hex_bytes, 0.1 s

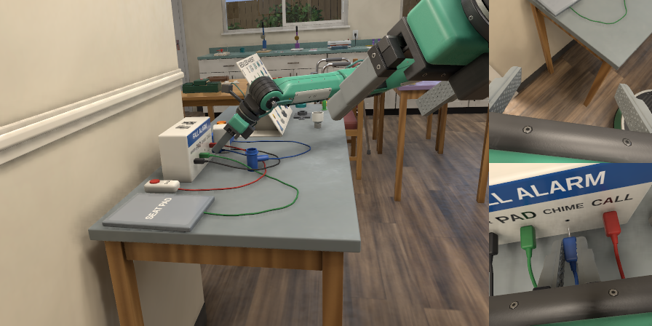R -96 326 1128, -68 72 14, 19 0 98, 15. L 139 84 410, -41 63 66, 89 11 44, 110. Base. Camera 384, -2 32 95, 100 6 0

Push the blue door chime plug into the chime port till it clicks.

8247FB825800800800FFF800800800800800800000800800800
